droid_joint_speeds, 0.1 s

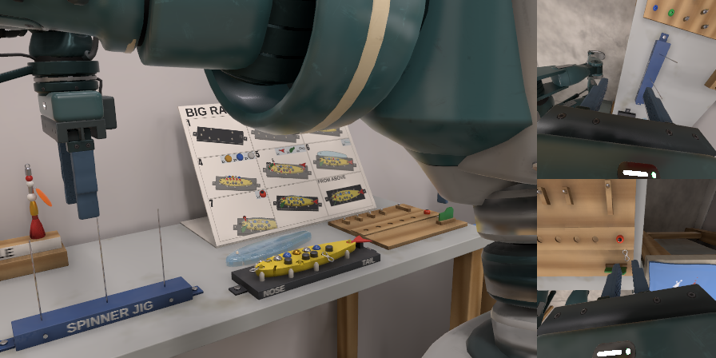R joints 58 75 -73 97 -100 78 10, 413 -430 58, -1 0 -100, 22 -98 0, 19. L joints 120 81 -116 132 -84 89 -40, 323 316 201, 0 0 -100, 100 0 0, 63. Torso joints 429. Base. Camera -233 405 341, 83 -50 -23, -52 -85 -3

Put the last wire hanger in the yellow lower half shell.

[0.00, 0.00, 0.00, -0.01, 0.00, 0.00, -0.01, 0.83, 0.00, 0.00, 0.00, 0.00, 0.00, 0.00, 0.00, 0.43, 0.000, 0.000, 0.000, 0.00]
